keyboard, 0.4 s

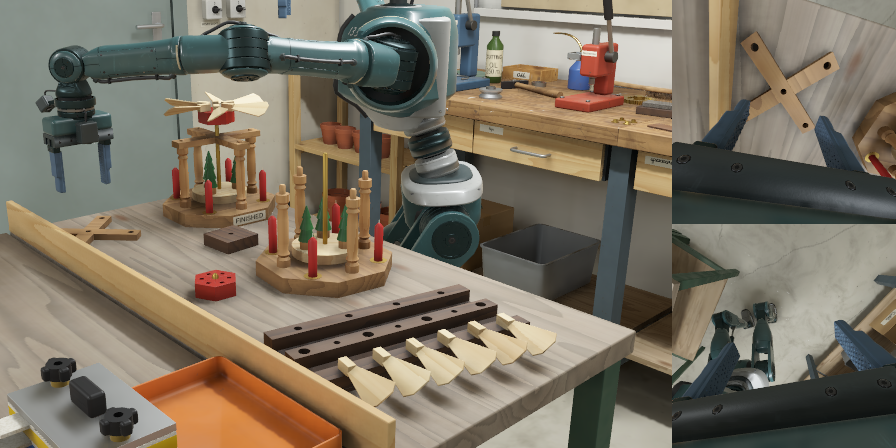R -130 140 2122, 0 100 0, 3 0 100, 110. L -456 392 1409, 0 100 0, 73 0 68, 76. Base. Camera 500, 0 32 95, 100 -1 0

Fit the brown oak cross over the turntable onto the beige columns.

L> f54
